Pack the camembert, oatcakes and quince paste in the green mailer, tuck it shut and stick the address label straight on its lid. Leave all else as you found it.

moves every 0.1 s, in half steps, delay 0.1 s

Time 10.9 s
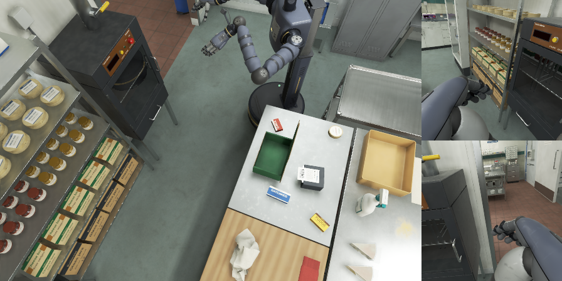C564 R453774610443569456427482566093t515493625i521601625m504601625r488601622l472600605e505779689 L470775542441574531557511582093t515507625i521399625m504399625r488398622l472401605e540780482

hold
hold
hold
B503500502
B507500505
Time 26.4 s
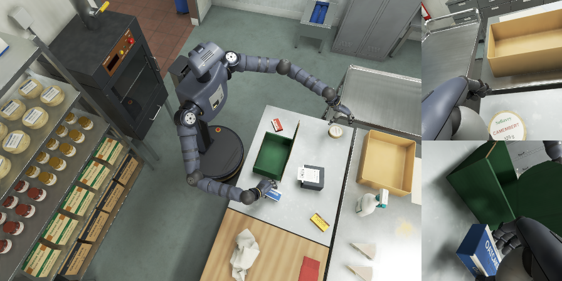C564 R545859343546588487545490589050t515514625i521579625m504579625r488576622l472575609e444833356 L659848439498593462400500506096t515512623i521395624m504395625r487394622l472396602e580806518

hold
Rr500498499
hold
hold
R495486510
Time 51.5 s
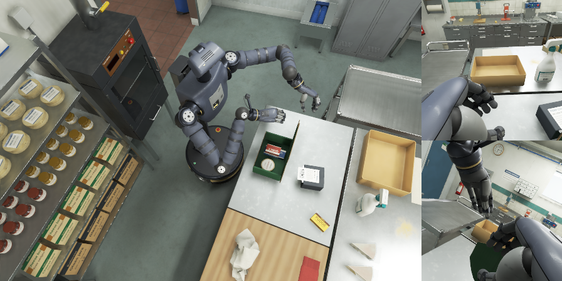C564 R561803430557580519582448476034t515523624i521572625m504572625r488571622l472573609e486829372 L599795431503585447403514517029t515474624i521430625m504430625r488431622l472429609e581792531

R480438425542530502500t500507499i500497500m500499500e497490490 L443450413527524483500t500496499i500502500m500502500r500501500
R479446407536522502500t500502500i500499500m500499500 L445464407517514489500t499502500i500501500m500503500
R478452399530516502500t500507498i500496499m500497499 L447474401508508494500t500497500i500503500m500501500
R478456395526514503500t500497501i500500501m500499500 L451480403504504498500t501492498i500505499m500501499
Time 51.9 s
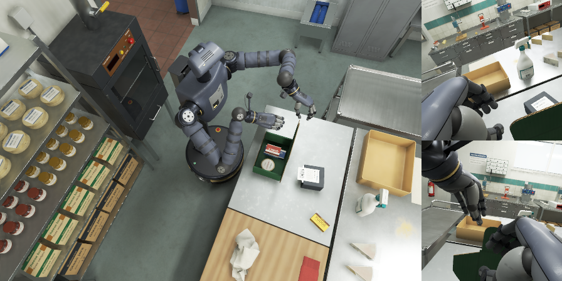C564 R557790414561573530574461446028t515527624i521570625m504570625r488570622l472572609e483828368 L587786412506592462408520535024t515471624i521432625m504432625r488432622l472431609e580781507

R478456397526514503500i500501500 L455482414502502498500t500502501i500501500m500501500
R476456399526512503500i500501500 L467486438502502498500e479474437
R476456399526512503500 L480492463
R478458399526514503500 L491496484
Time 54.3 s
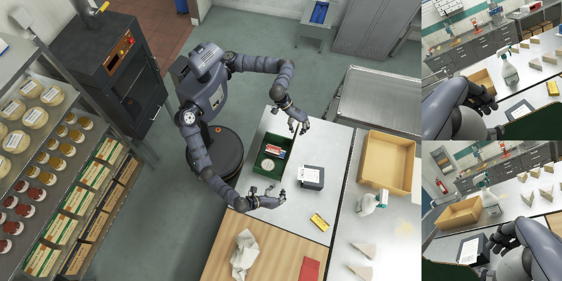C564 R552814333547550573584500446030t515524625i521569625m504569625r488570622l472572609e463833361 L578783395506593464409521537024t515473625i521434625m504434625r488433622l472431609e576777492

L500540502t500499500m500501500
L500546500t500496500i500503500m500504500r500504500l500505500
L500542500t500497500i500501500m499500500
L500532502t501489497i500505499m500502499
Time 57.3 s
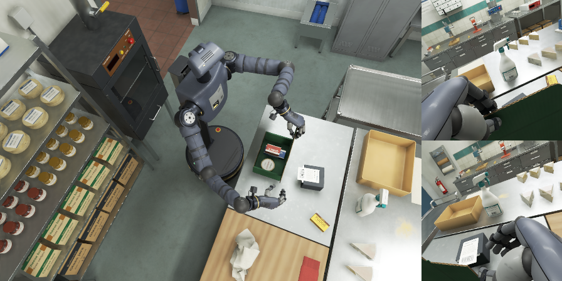C564 R552814333547550573584500446030t515524625i521569625m504569625r488570622l472572609e463833361 L577795395511592462411526537000t515460624i521447625m505447625r487448622l472447609e578784495

L467508514484498465500
L467514514486498461500
L467520512486498461500
L469528512484500461500
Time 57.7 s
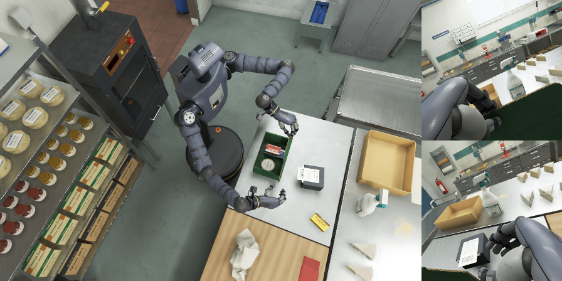C564 R552814333547550573584500446030t515524625i521569625m504569625r488570622l472572609e463833361 L571795398535581452422553533000t516459624i521446625m505447625r487448622l472447609e578785496

L473534512484500461500e500518494
L476542509486498463500t501482493i499513495r501505498l501503499e497520486
L482548507486498463500e495524480
Re502502498 L488556505486498463500t501482492i499512495r501504498l500503499e493530480
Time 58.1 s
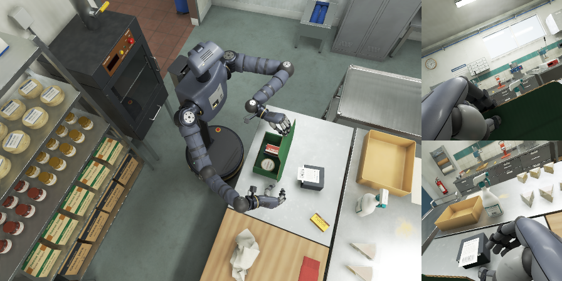C564 R551814333547550573584500446030t515524625i521569625m504569625r488570622l472572609e463833361 L564798401556560442442578524000t516457623i522444626m505446625r487448622l472445610e578788494

Re500500498 L494560500486498463500e491532476
L498556500486498463500e491530476
L498550500486498463500e491546482
L500548500484498463500t502480491i498509496r501505498e492566492
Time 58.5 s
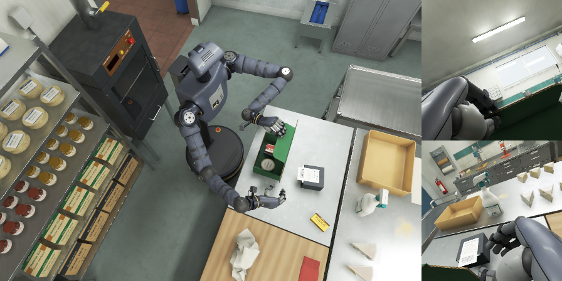C564 R552814333547550573584500446030t515524625i521569625m504569625r488570622l472572609e463833360 L562806401570534437467593514000t516459623i522446625m505446625r487446622l472447609e576795490

L502548498484498465500e492576502
L504542498486498471500e490568505
L506536498491500476500e490556507
L506524498495500486500e494534506
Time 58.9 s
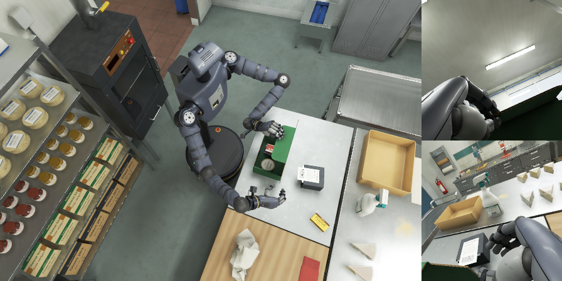C564 R552814333547550573584500446030t515524625i521569625m504569625r488570622l472572609e463833360 L562813402576509435491600503000t515459624i521447624m505445625r487445623l472447609e574808491

hold
Lt503478491i500507498l501501500
hold
R502502500 L504506498500500504500t503483493i500506498m500505498r501505498
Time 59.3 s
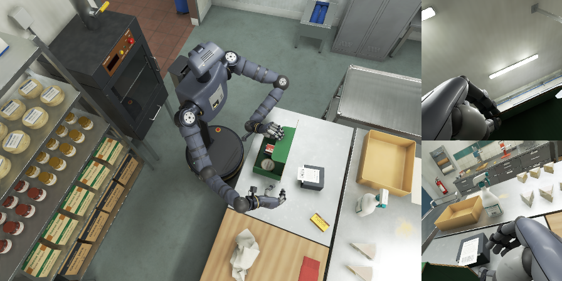C564 R552814333547550573584500446030t515524625i521569625m504569625r488570622l472572609e463833360 L562814402576504435496600502000t515460624i521447625m505445626r487445623l472446610e574810491

R507508512 L502498498505500514500t501494498i499502499m500502499r500502499l500501500e498514508
R509516524 L498490498509498526500t500500499i499500500m500501500r500501500l499500500e499524516
R512518527 L496480498514498535500t500501500i500498500m500499500r500499500l499498500e497532520
R509516522 L498472498516498541500t500499500i500500499m500500499r501500500l500499500e499522514
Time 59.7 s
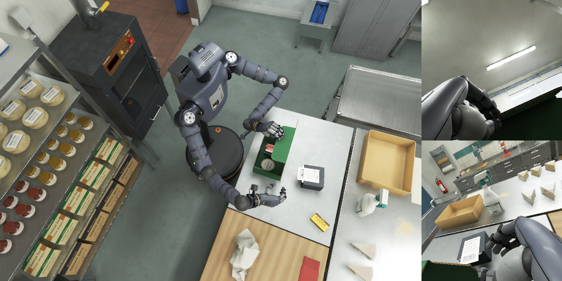C564 R554816337547550573584500446030t515524625i521569625m504569625r488570622l472572609e463836363 L561812402574520436481598508002t515462624i520446625m505444626r487444623l472446610e574813494

R505510512 L502466498519500547500t501500500i500499500m500499500r500499500l500498500e500502504
R502504504 L508462500519500549500t500503500i500496500m500496500r500496499l500497499e506486502
L517458515517502549500t500512499i500486500m500488499r500487499l499487500e511482515
R500500500 L526458535513502549500t500505500i500494500m500494499r500492499l500494500e516482533
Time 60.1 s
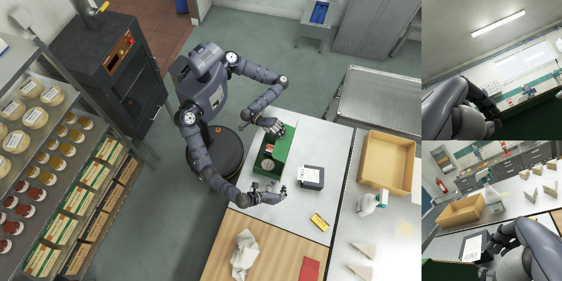C564 R554818338547550573584500446030t515524625i521569625m504569625r488570622l472572609e463838363 L562805403561553441448583520010t515465624i521441625m505439625r487439622l472441609e575812495

L536468566502504544500t500509500i500490500m500491500r501491499l500491500e520492571
L543482592492506536500i500497501m500497501r501497500l501493499e520506613
L550490603486506537500t500506500i500496500m499496500r500497500l501492500e512514640
L556494601482506541500i500498500e498506654
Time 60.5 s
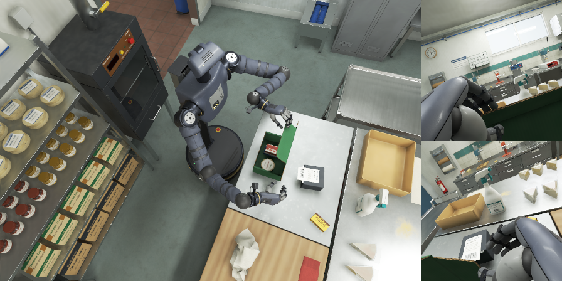C564 R554818339547550573584500446030t515524625i521569625m504569625r488570622l472572609e463838363 L570801420540566437426564521026t515474624i521432625m504432625r488431622l472430609e579812517

L567504589479508549500r500499500l500498500e483498667
L576514578475510559500m500499500
L582522570474510566500
L581528562474510566500
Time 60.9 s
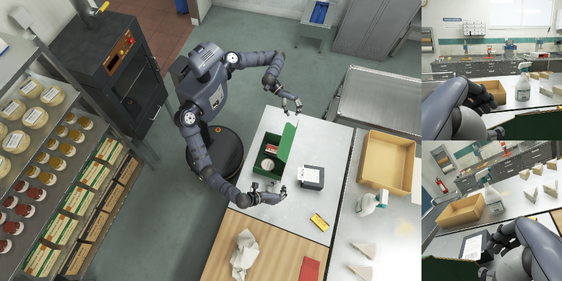C564 R554818339547550573584500446030t515524625i521569625m504569625r488570622l472572609e463838363 L585803437507564424407532518030t515475624i521431625m504431625r488430622l472428609e572811552

L570550540475508555500
L553568517480506543500
L532564500488506529500
L516546495495502514500
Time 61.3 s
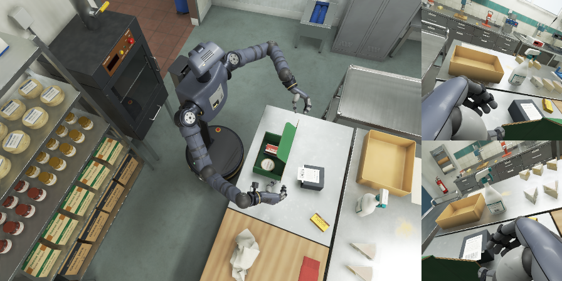C564 R555818339547550573584500446030t515524625i521569625m504569625r488570622l472572609e463837363 L597816441482550416402501521030t515475624i521431625m504430625r488430622l472428609e565812564

L504524496498500504500
hold
L498498500500500500500
hold
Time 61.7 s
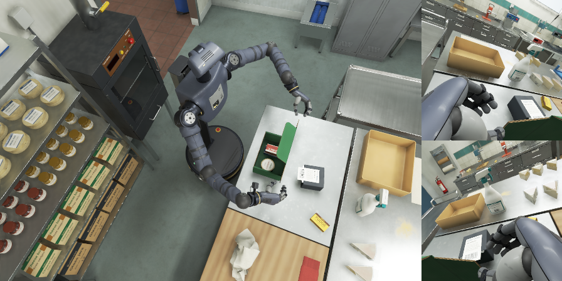C564 R554818339547550573584500446030t515524625i521569625m504569625r488570622l472572609e463838363 L597818441482550415402500521030t515475624i521431625m504430625r488430622l472428609e565813564

hold
R505510512t500501499i500499500m500499500r500499500l500499500 L495510488i500499500r500501500l500501500e504504494
R509520524t500502499i500498500m500498500r500498500l500497500 L491520476t501495499i500502500m500501500r500502500l500502500
R516532533t500507499m500499500 L488530469t500498500m500502500
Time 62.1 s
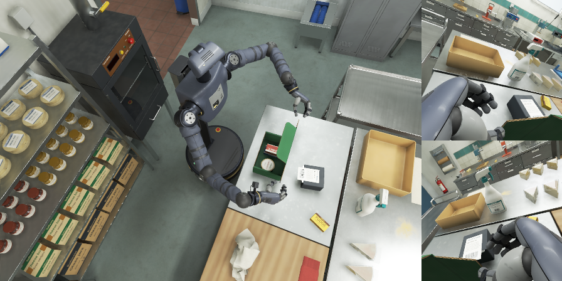C564 R555820341547550573584500446028t515525624i521568625m504568625r488569622l472571609e463839365 L596820439482550415402500521029t515475624i521431625m504431625r488431622l472429609e566814562

R518534535t500502500m500497500r500497500l500497500 L488536465t501495500m500501500r500505500l500504500
R516532535500498500500t500503500i500496500m500495500r500495500l501495500 L488534467t500500501i500502500m500502500r500504500
R512526527t500502500r500495500l501495500 L490526472t500497500i500504500m500504500r500505500l500505500
R505514516m500496500 L493514486t500497500
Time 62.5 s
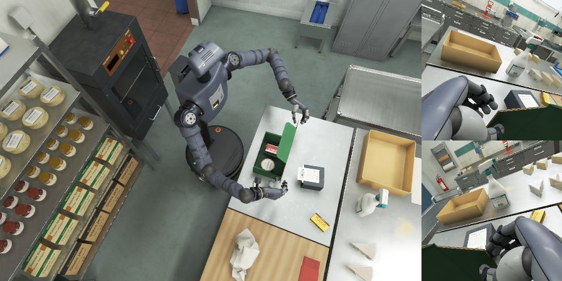C564 R559827348546550574585500447020t516529624i521565625m504564625r488564622l473566609e463844369 L593826432482550415402500521023t515472624i521434625m504433625r488435622l472433609e567821556

Rt500499500i500501500m499500500 L498504496i500504500m500504500
Rt500506498i500497499m500498499 Lt500495499m500501500
Rt499501500i500498500m500497500r500496500l500497500 Lt501488497i500505499m500502499r500503500l500503500
Rt499502501i500497501m500495500r500495500l500495500 Lt500498500i500504500m500504500r500506500l500505500
